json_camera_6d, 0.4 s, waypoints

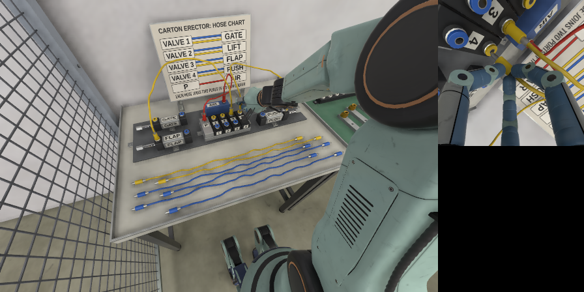R 100 -186 685, -36 -15 92, -37 -88 -29, 7, tips 0 -17 147, 11 3 146, -7 1 144. Base. Head -17 53. Camera 553, 0 -60 -80
{"arm": {"position": [0.100, -0.186, 0.685], "rotation": [-0.859, 0.441, -0.258, -0.368, -0.884, -0.288], "gripper": 0.007, "thumb": [0.000, -0.017, 0.147], "index": [0.011, 0.003, 0.146], "middle": [-0.007, 0.001, 0.144]}, "base": [0.000, 0.000, 0.000], "head": [-0.297, 0.923]}

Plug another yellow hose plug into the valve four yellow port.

{"arm": {"position": [0.102, -0.182, 0.691], "rotation": [-0.866, 0.429, -0.257, -0.335, -0.880, -0.338], "gripper": 0.000, "thumb": [0.000, -0.017, 0.147], "index": [-0.001, 0.001, 0.141], "middle": [0.006, -0.001, 0.137]}, "base": [0.000, 0.000, 0.000], "head": [-0.297, 0.922]}
